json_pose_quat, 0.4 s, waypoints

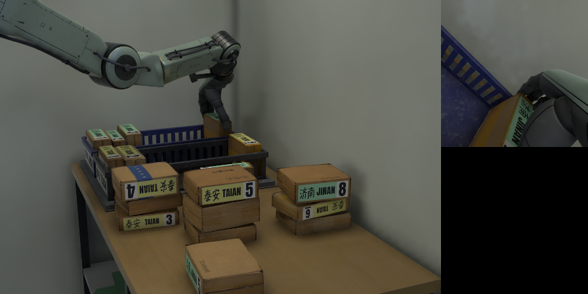R 790 282 115, 19 -2 -98, 13 99 1, 115, tips 20 -18 144, 28 134 143, 6 132 148, -16 128 145. Base. Camera -22 -1221 521, 46 84 -27, 88 -48 -1
{"arm": {"position": [0.790, 0.282, 0.115], "rotation": [0.096, 0.065, 0.993, -0.002], "gripper": 0.115, "thumb": [0.020, -0.018, 0.144], "index": [0.028, 0.134, 0.143], "middle": [0.006, 0.132, 0.148], "ring": [-0.016, 0.128, 0.145]}, "base": [0.000, 0.000, 0.000]}

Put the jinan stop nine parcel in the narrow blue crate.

{"arm": {"position": [0.798, 0.281, 0.101], "rotation": [0.096, 0.069, 0.993, -0.003], "thumb": [0.018, -0.011, 0.145], "index": [0.027, 0.126, 0.146], "middle": [0.006, 0.120, 0.150]}}
